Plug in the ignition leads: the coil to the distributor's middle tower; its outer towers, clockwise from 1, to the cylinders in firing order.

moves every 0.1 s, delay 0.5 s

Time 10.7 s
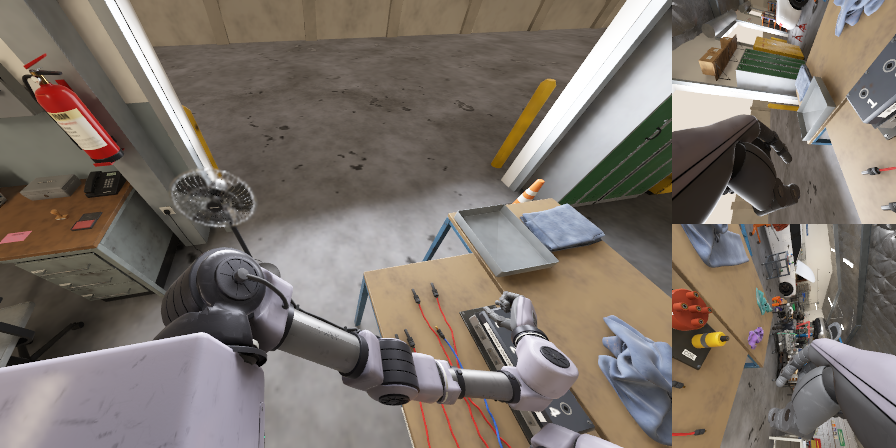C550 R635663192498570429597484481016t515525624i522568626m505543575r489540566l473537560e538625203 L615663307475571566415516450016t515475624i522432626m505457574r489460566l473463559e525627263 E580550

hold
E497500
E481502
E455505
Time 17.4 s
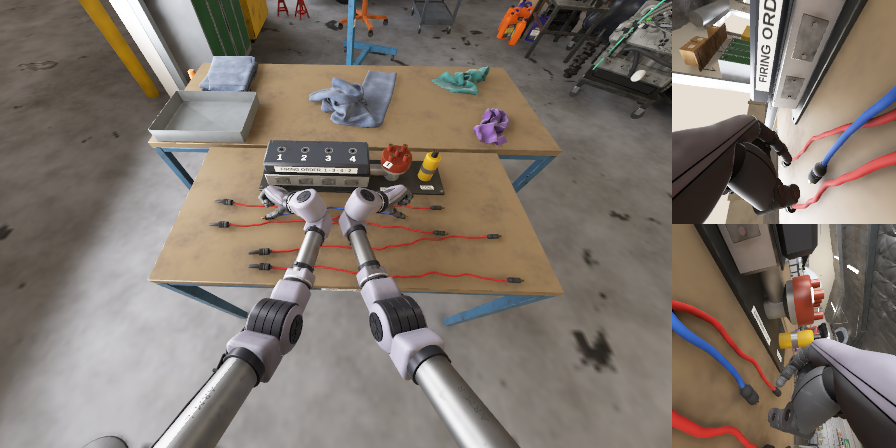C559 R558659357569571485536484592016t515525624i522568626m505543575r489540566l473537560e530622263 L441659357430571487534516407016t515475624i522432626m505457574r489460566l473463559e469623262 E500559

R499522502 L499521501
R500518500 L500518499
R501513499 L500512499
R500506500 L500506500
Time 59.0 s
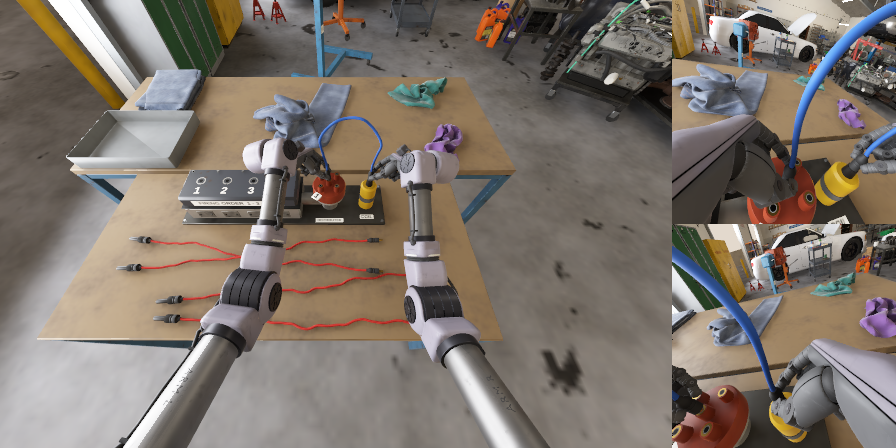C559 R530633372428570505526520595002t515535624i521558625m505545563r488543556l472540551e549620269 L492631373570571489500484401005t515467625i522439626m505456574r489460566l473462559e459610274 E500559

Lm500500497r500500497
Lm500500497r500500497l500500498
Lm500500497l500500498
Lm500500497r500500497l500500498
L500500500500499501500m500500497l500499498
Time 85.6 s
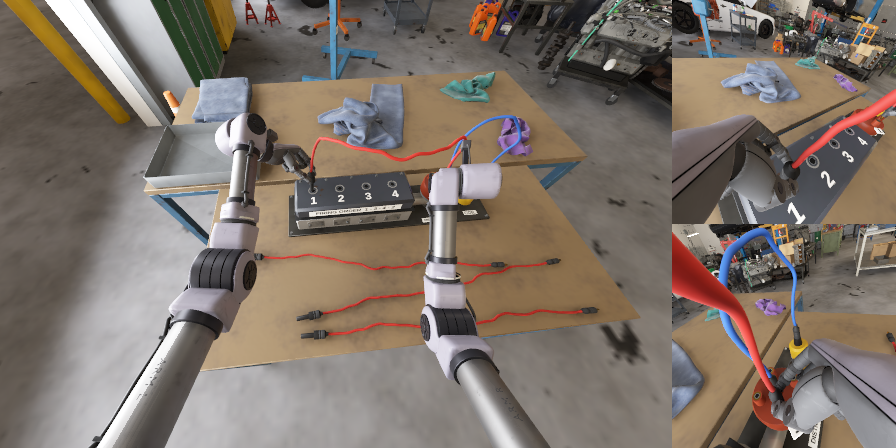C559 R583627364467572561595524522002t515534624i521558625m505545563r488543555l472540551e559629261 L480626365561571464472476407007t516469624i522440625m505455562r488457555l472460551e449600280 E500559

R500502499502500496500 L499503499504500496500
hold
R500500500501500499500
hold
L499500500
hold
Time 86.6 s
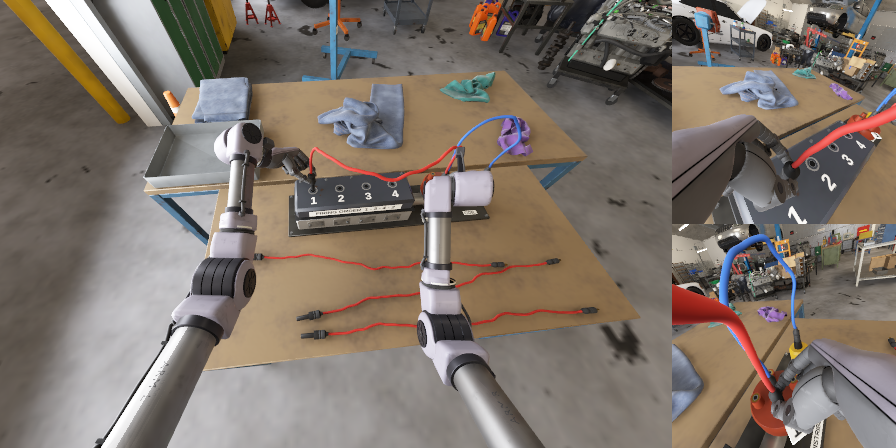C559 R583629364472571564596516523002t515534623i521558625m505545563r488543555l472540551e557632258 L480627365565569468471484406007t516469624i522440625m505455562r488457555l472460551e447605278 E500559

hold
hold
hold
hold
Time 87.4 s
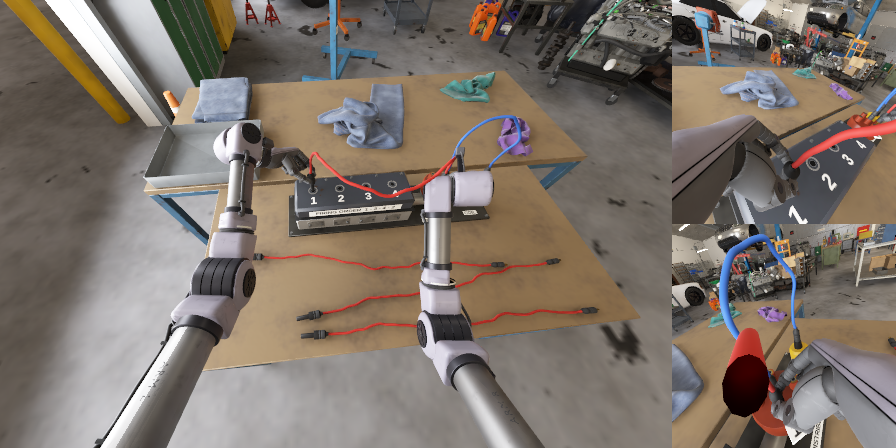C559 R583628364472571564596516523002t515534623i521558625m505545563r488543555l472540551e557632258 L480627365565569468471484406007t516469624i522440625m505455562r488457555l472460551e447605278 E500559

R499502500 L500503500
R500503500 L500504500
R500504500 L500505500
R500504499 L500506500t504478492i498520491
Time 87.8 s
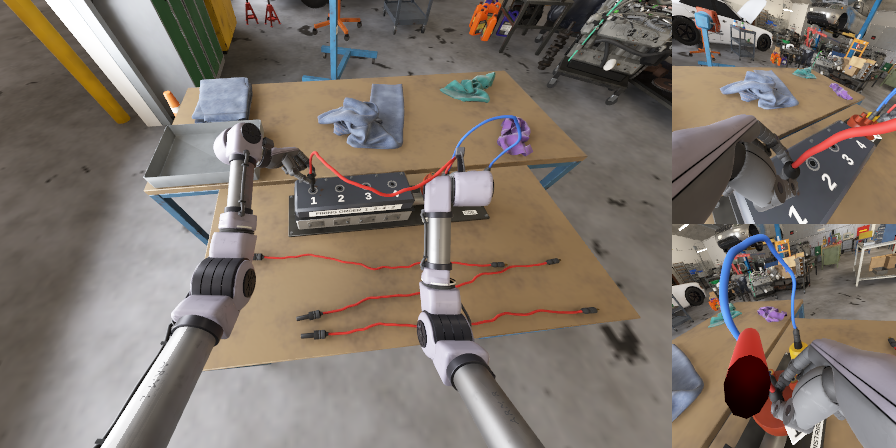C559 R583629364472572564596516523002t515534623i521558625m505545563r488543555l472540551e557632258 L480627365565569468471484406007t516469624i522440625m505455562r488457555l472460551e447605278 E500559

R500503499 L500505500
R500504500 L500505500
R500505500 L500505499
hold
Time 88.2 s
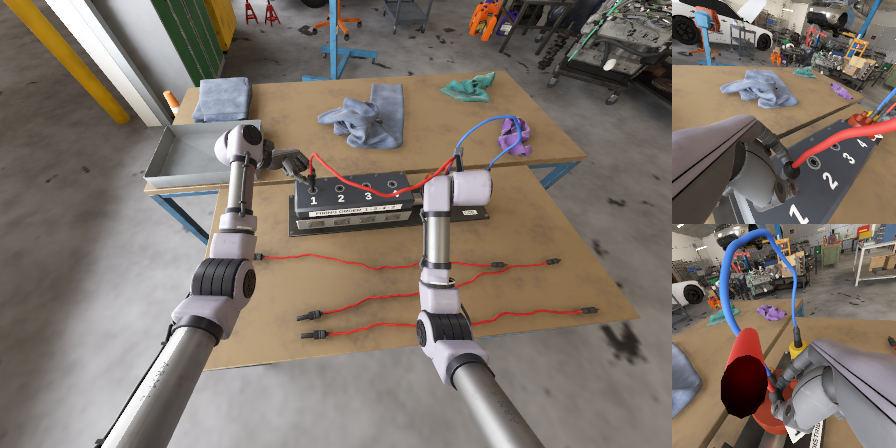C559 R583630364472572563596516523002t515534623i521558625m505545563r488543555l472540551e557632258 L480629365565569468471484406007t516469624i522440625m505455562r488457555l472460551e447606278 E500559

hold
hold
hold
R499504500t505524491i498474487r500500501 L500505500t505474490i498524489
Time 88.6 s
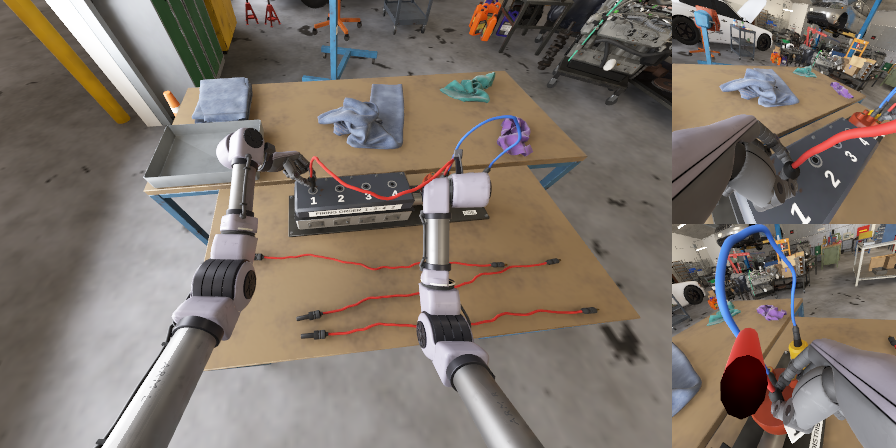C559 R583631364472572564596516523002t515534624i521558625m505545563r488543555l472540551e557633258 L480631365565569468471484406007t515469624i522440625m505455562r488457555l472460551e447606277 E500559

R499506500t506531486i498467481 L500508499t506467485i498531484
R499507499t506533485i497467480 L499510498t505466484i497532483
R499508498i497467480 L499512496
R499508497t507534484 L500512495499500500500
L500509496i497532482
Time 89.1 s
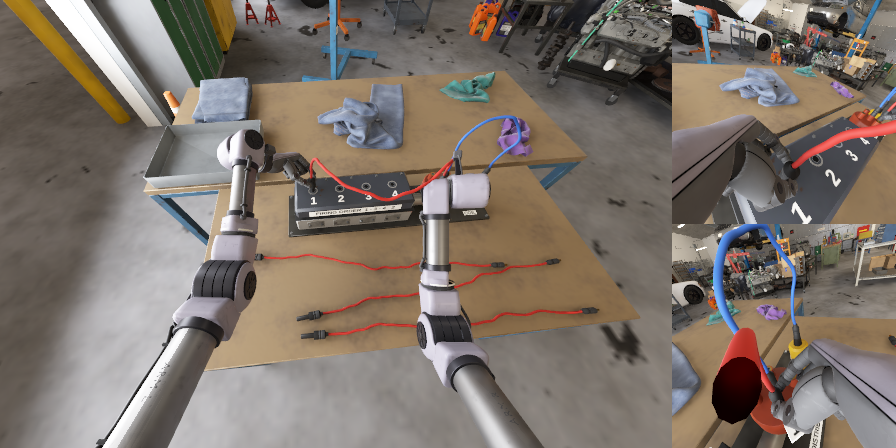C559 R583632364472572564596516523002t515534624i521558625m505545563r488543555l472540551e557633257 L480632365565569468471484406007t515469624i522440625m505455562r488457555l472460551e447606277 E500559

R499507498
hold
hold
R500508497 L500509496
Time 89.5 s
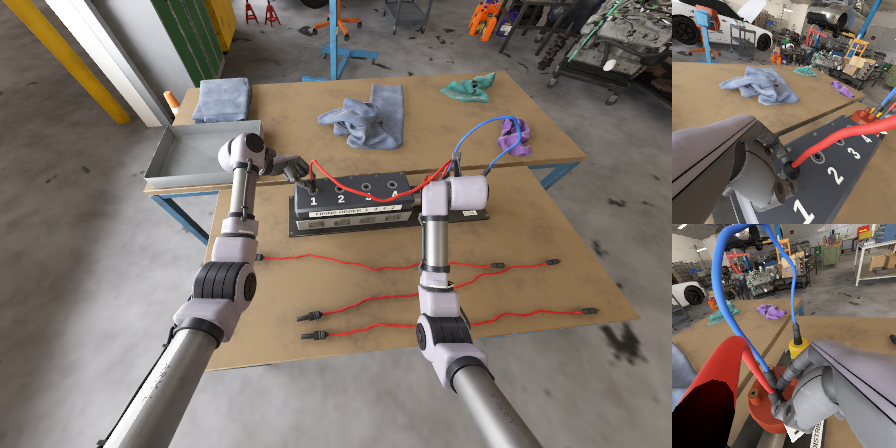C559 R583632364472572564596516523002t514534624i521556625m505545563r488543556l472540551e557633256 L480634365565569468471484406006t515468624i522440625m505455562r488457555l472460551e447608277 E500559

R500509497 L500511496
R500510496 L500514494
R499511496 L500517493t504467485
R499512495 L499521492
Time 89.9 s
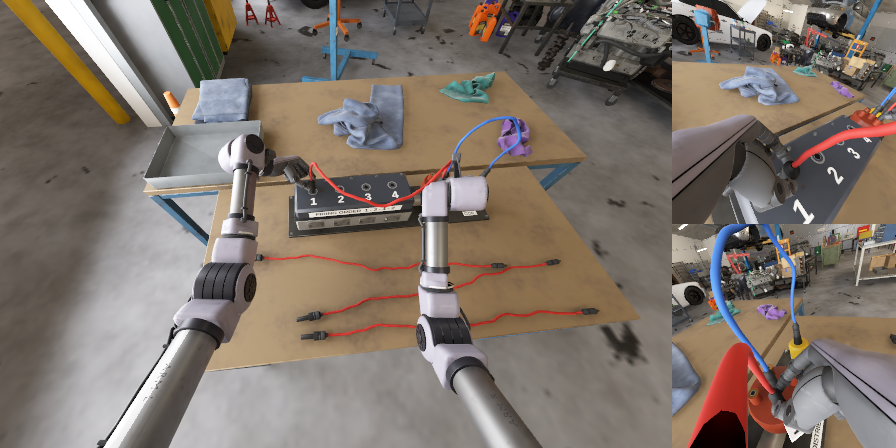C559 R583633364472572564596516523002t514534624i521556625m505545563r488543556l472540551e557634256 L479634365565569468471484406006t515468624i522440625m505455562r488457555l472460551e447608276 E500559

R498513495 L499523492
R498514495 L499520493
R498515495 L499518493
Rt504534483i497468481
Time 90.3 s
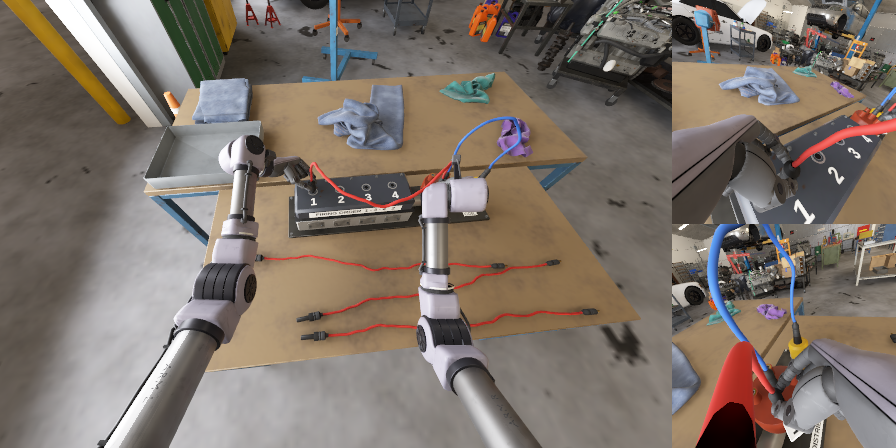C559 R583634364472571564596516523002t514534624i521556625m505545563r488543556l472540551e557634255 L480635365566569469471485406006t516469624i522440625m505455562r488457555l472460551e447609276 E500559

hold
hold
R499510496 L500510494
R499505498 L500505497
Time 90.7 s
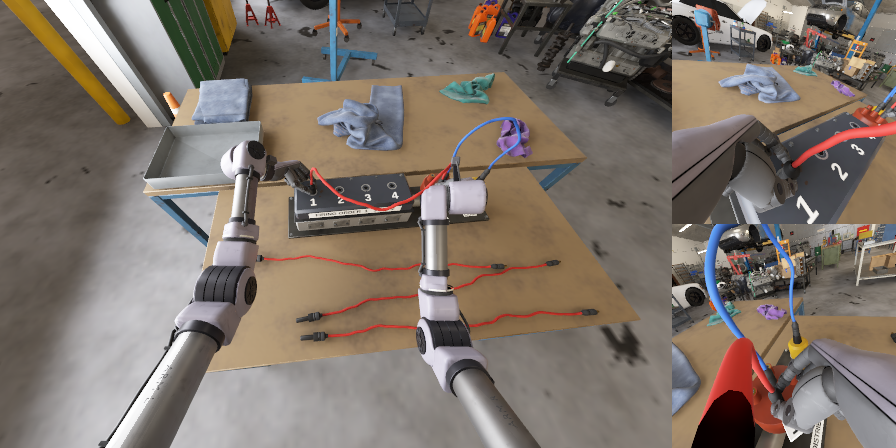C559 R583634364472571565596516524002t515534624i521556625m505545563r488543556l472540551e557635254 L479638365566569469471485406006t515469624i522440625m505455562r488457555l472460551e447610275 E500559

R500501500 L500500499
R501497502 L501497501
R501497502 L501496502
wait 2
R501499501t506526490i498475487 L500499501t505474490i498525488
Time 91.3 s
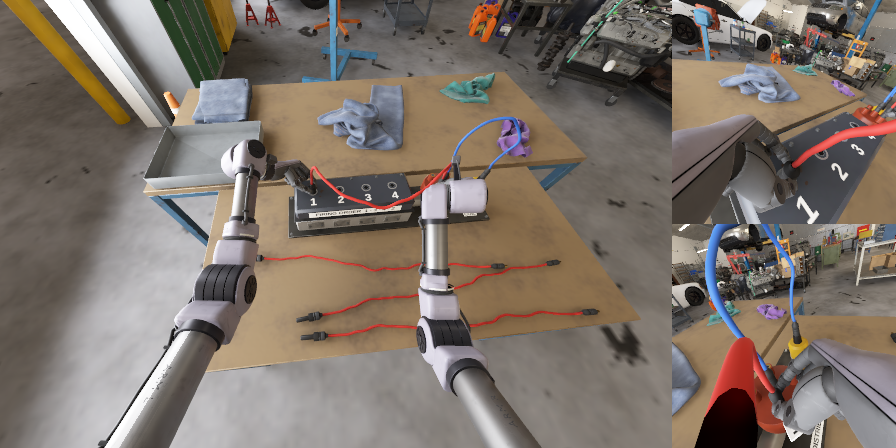C559 R583633364472572564596516523002t514534623i521557625m505545563r488543556l472540551e557634256 L480637365565569468471484406006t514469624i522440625m505455562r488457555l472460551e447608277 E500559

R500499501t502509498i499491497 L500500500t502491498i499509497
Rt500499500i500501500 Lt500501500i500499500
R501498499 L499499501
R504490493t500500499 L493490504
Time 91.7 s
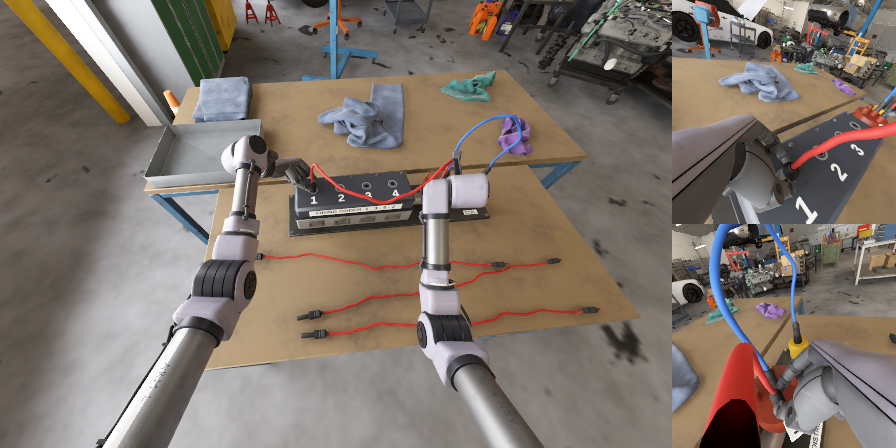C559 R583633365472572563596517523001t512534623i521556625m505545563r488543556l472540551e557632258 L480637365565569468471483406006t513468623i522440625m505455562r488457555l472460551e447606278 E500559

R507479487t500500499i500500499 L485480509t501500500i500500499
R509468482t500498500i500503500 L478472512t500502500i500498500
R510460480t502493501i501508501m500499505r500498504l500499504 L475471511501500501500t501507500i501493500m500501503r500501503l500501502
R510453480499499497500t503493501i501509501m500498507r500499505 L476472510502499504500t501508500i501492501m500501506r500503506l501502505
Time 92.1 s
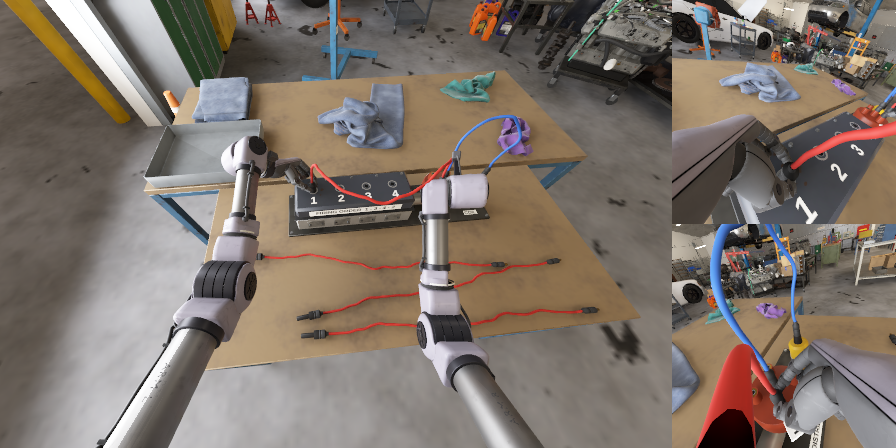C559 R583633365472572563596517523004t511533624i521558625m505545563r488543556l472540551e557633258 L480637365565569468471483406009t512470624i522438625m505455562r488457555l472460551e447607277 E500559

R509450481499498494500m500498507r500499505l500499505 L479475509503499508500r500503506l501502506
R508448481499497491500m500500506r500499505l500499504 L482475507504498511500t501502501i500497501m500500506r500502506l500501505
R507450482499496489500t501499501m500501504r500499504l500499504 L484478505505498513500i500498500m500500506r500500505l500500504
R506451482499495487500m500501503r500499504 L488482501506498515500m500500505
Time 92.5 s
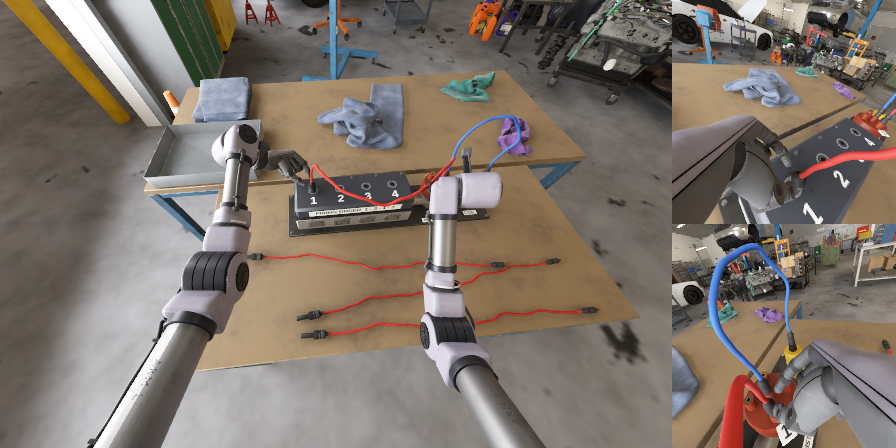C559 R586623359472572564596516523006t511532623i522560625m505544563r488543556l472540551e561632258 L473628369565569468471483406011t513472624i522437625m505455562r488457556l472460551e442597281 E500559

R504454483499495486500 L490484498506499517500t501500500r500500502
R502461484500495486500 L492488495507499517500
R501469485500495486500 L492491493507499517500
R501477484499495485500 L492494490507500518500
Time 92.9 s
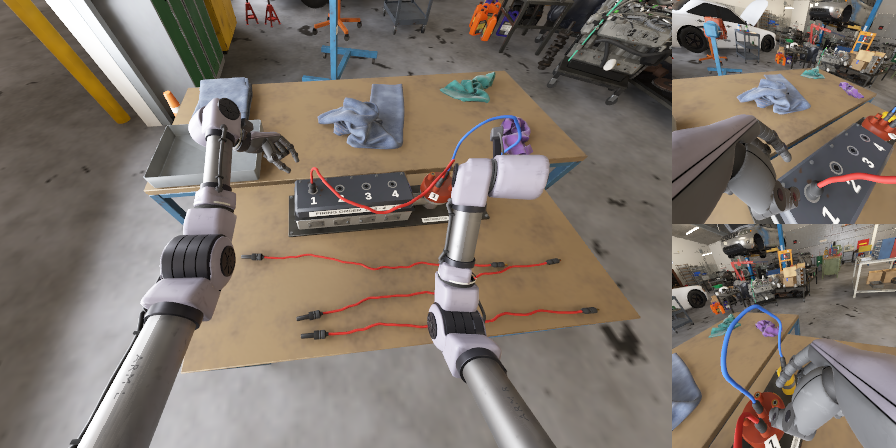C559 R590602351477575562596508526015t514526624i522568626m505543572r489541563l473538557e563626264 L464618372557578473475485404021t514478624i523430626m505456570r489460563l473462557e442591283 E500559

R501483484500496485500 L493495489506501517500
R502489483500496488500 L493496490505501513500
R504495482500497491500 L492498490503500509500
R504498488500498495500 L494499494501500505500
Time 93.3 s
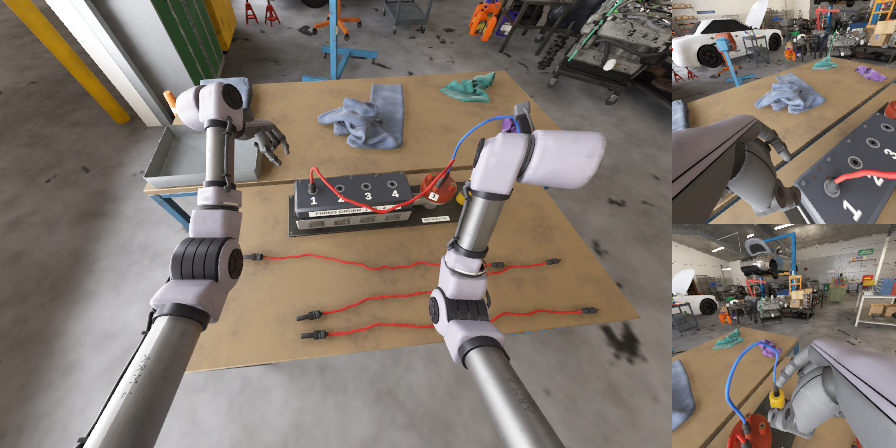C559 R592584344488579561594489533016t515525625i522568626m505543574r489540566l473538559e561620269 L459612372538591482480489403021t515478625i523429625m505456574r489460566l473462559e446596282 E500559

hold
hold
hold
B500499501
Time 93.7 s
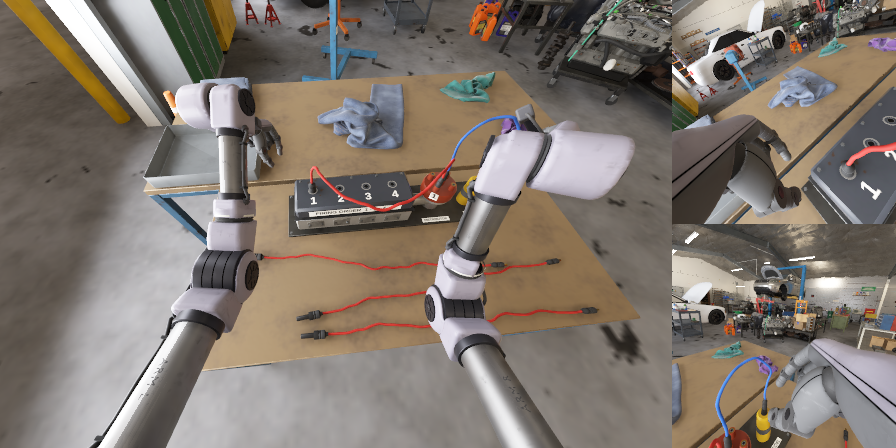C559 R593578337500580560588472538016t515525625i522568626m505543574r489540566l473538559e560621268 L455610368518598490482494402021t515478624i523429625m505456574r489460566l473462559e451601280 E500559

B497493505
B493483513
B489470522
B486459530
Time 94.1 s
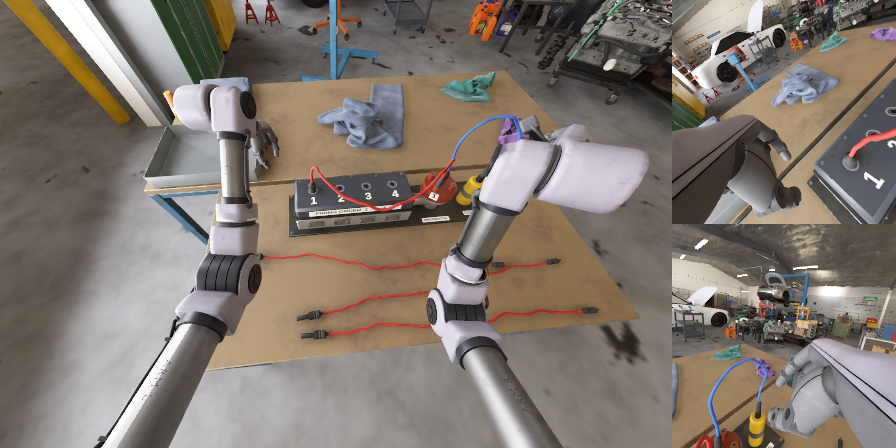C559 R594578334502580560586469540016t515525625i522568626m505543574r489540566l473538559e561622267 L454610367515598491482493402021t515478624i523429625m505456574r489460566l473462559e451602279 E500559

B483449537
B480442543
B479439545
B479439545
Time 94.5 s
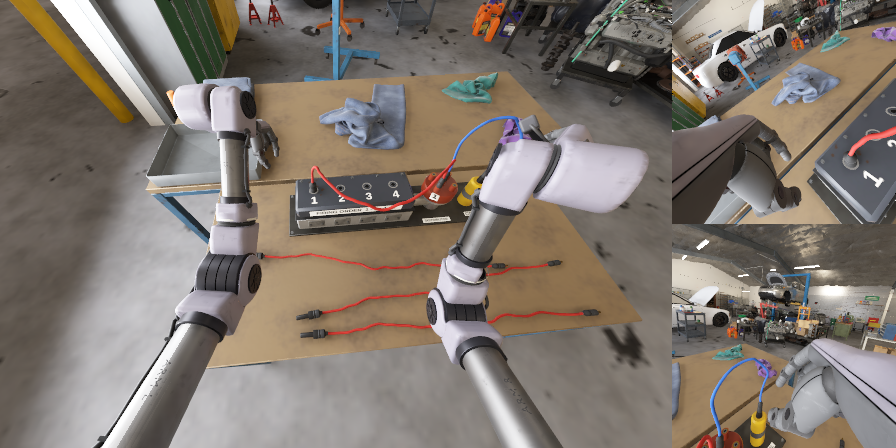C559 R594578335501580560587469539016t515525625i522568626m505543574r489540566l473538559e562622267 L454610367515598491482493402021t515478624i523429625m505456574r489460566l473462559e452601278 E500559

B480439545
B481445541
B483451536
B487462528
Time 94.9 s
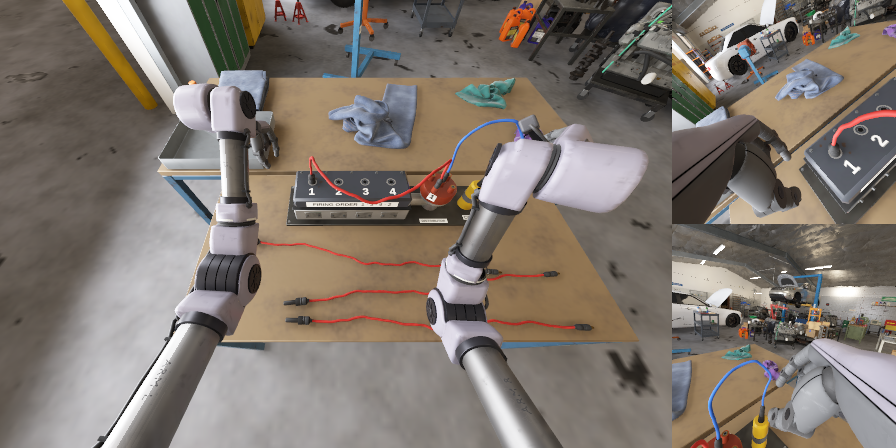C559 R594578335502580560587469539016t515525625i522568626m505543574r489540566l473538559e563622267 L454610367515598491482493402021t515478624i523429625m505456574r489460566l473462559e452602277 E500559

B491473520
B495487511
hold
hold
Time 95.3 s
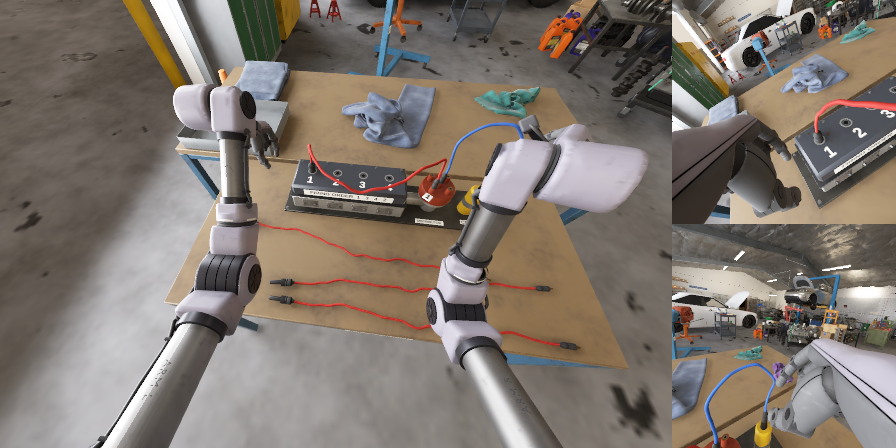C559 R594577335502580560586469539016t515525625i522568626m505543574r489540566l473538559e562622267 L454610367515598491482494402021t515478624i523429625m505456574r489460566l473462559e452602278 E500559

hold
hold
hold
hold
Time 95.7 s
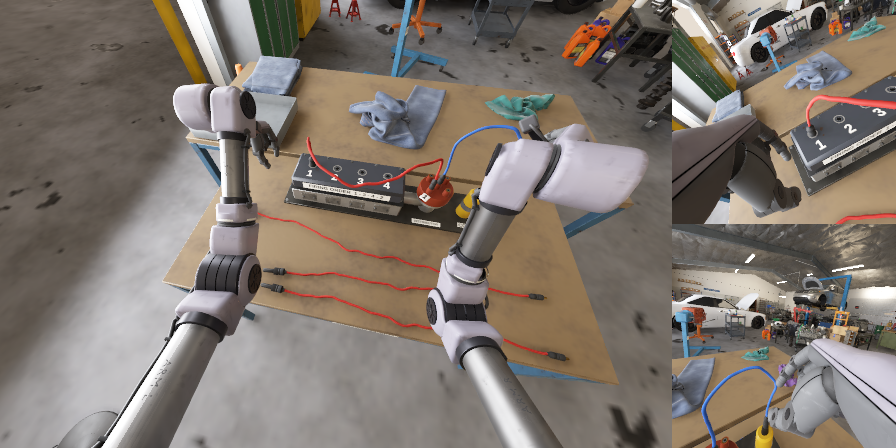C559 R594577335502580560586469540016t515525625i522568626m505543574r489540566l473538559e560622268 L454610367515598491482493402021t515478624i523429625m505456574r489460566l473462559e450602279 E500559

hold
hold
R517500492497499497500 L492498497501500501500
R533501484493498494500 L483497493502500503500
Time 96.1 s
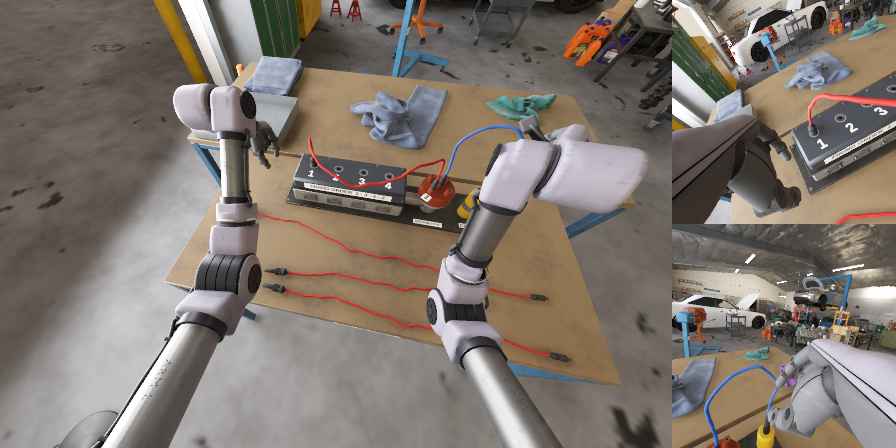C559 R594578335501580560586469539016t515525625i522568626m505543574r489540566l473538559e561622267 L454610367515598491482493402021t515478624i523429625m505456574r489460566l473462559e451601279 E500559

R543507479490497491500 L478498491504499507500
R540514479487496489500 L478501492505499511500
R533523480486496488500 L478502494506499514500
R526528480486496487500 L479505496507500515500
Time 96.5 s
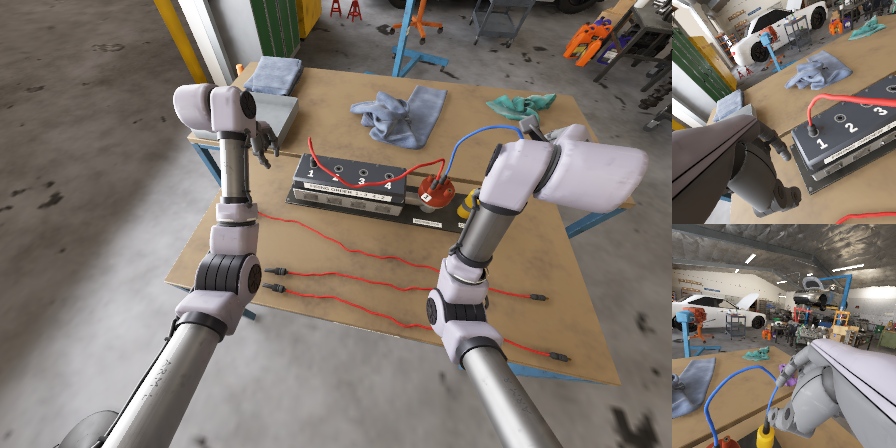C559 R594578334501580560586469540016t515525625i522568626m505543574r489540566l473538559e564622267 L454610367515598491482493402021t515478624i523429625m505456574r489460566l473462559e450602279 E500559

R519534480485496487500 L482507497507500515500
R513536480485496488500 L484510497507499515500
R506539481485496488500 L485511498507498515500
R502540480485496488500 L486514499507499515500
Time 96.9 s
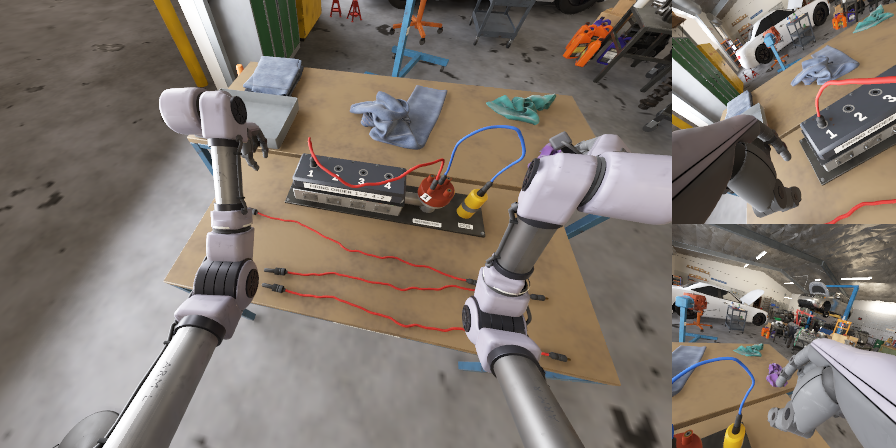C559 R611582326511588547580464549016t515525625i522568626m505543574r489540566l473538559e586624258 L444609364503600497483498401021t515478624i523429625m505456574r489460566l473462559e449607277 E500559

R497541480485497488500 L487516500506499514500
R494542481485497488500 L488518500506499514500
R490541483485496488500 L490520500505498514500
R487542483485497488500 L490524501505498514500
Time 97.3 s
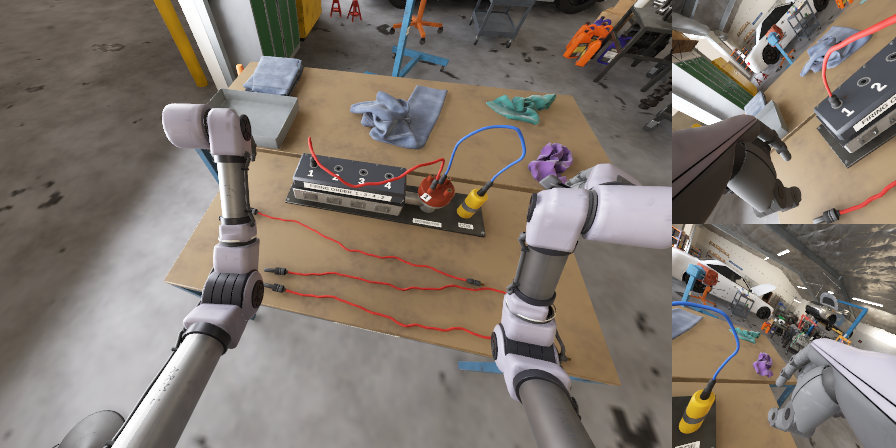C559 R619596317525593528570463561016t515525625i522568626m505543574r489540566l473538559e594631245 L436612363482598508484505401021t515478624i523429625m505456574r489460566l473462559e451614273 E500559

R485544485484497488500 L492529501505499514500
R483544487484497488500 L492533501505499514500
R483544489485497489500 L493538501504499513500
R483547491485497489500 L495544502504499513500
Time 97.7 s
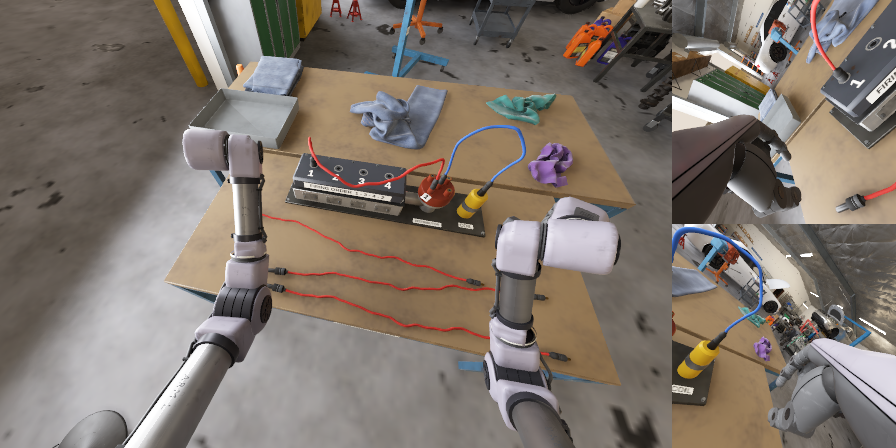C559 R618613308540591510560466572016t515525625i522568626m505543574r489540566l473538559e586642234 L430619363462591516484510402021t515478624i523429625m505456574r489460566l473462559e454622267 E500559

R484550494485497490500 L496550502504499511500
R486549497487497491500 L498550501503499509500
R490541499493498494500 L499543501
R493533501497499498500 L501535501
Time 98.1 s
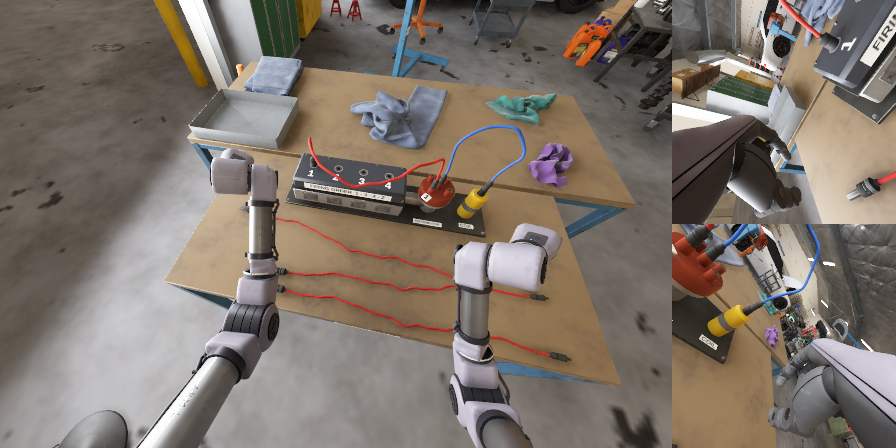C559 R612631301555583493551473582016t515525625i522568626m505543574r489540566l473538559e567650224 L426631364445581520484514402021t515478624i523429625m505456574r489460566l473462559e457630259 E500559

R497519501 L500520500
R500507500500500500500 L500507500
hold
hold
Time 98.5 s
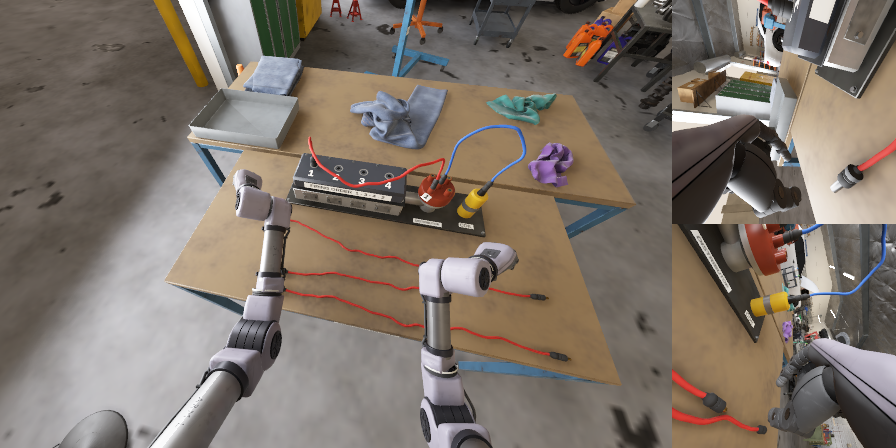C559 R606650298567572480544484588016t515525625i522568626m505543574r489540566l473538559e555653214 L424650365433571522483515403021t515478624i523429625m505456574r489460566l473462559e457636253 E500559

hold
hold
hold
L499499501
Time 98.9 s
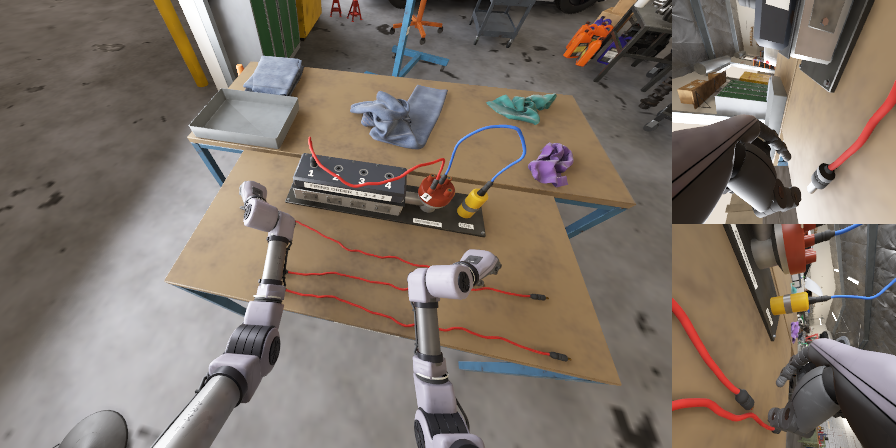C559 R605657298568570479544484589016t515525625i522568626m505543574r489540566l473538559e554654212 L424657365433571523483516403021t515478624i523429625m505456574r489460566l473462559e456637251 E500559

hold
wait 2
R500510501500499500500 L501510497
R500521501 L501520495
R500526500500499500500 L501527495
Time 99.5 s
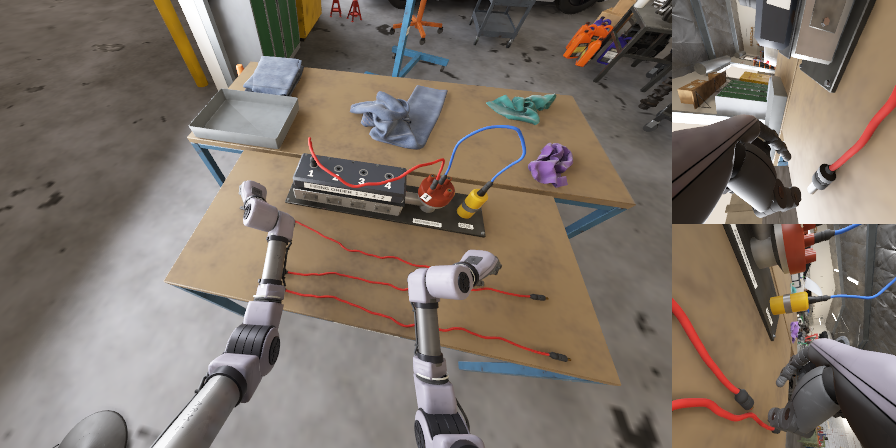C559 R605657298568571479544484589016t515525625i522568626m505543574r489540566l473538559e554654212 L424657365433571523483516403021t515478624i523429625m505456574r489460566l473462559e456636252 E500559

R500525500 L501526497
R499519500 L501519500
R499513501 L500513501501500500500
R500507500 L500507500
